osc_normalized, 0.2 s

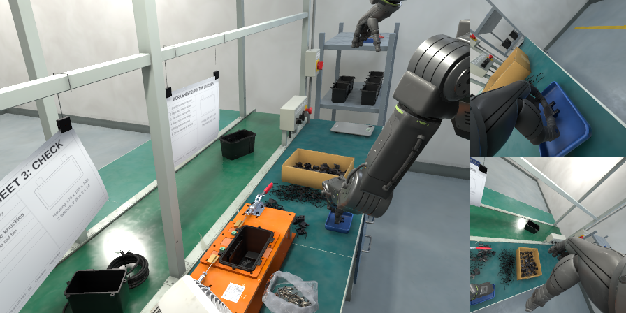R 474 56 1345, 0 0 -100, 100 0 0, 81, tips 13 -10 103, 18 89 104, 3 90 105, -11 90 102, -24 88 86. L 470 95 763, 3 3 -100, -72 70 0, 10, tips 14 -23 91, 15 -54 92, 5 -37 55, -8 -34 49, -18 -34 45. Camera -404 786 1502, 86 -31 -41, -35 -93 -3

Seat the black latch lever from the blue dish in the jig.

[0.000, 0.000, 0.000, 0.000, 0.000, 0.000, -1.00, 0.000, 0.000, 0.000, 0.000, 0.000, 0.000, 0.000, 0.000, 0.000, 0.000, 0.000, 0.000, 0.000, 0.000, 0.000, -0.002, 0.025, 0.149, 0.000, 0.000, 0.000, 1.00, 0.000, 0.000, 0.000, 0.000, 0.000, 0.000, 0.000, -0.006, -0.009, 0.000, 0.000, 0.000, -0.002, -0.006, -0.005]
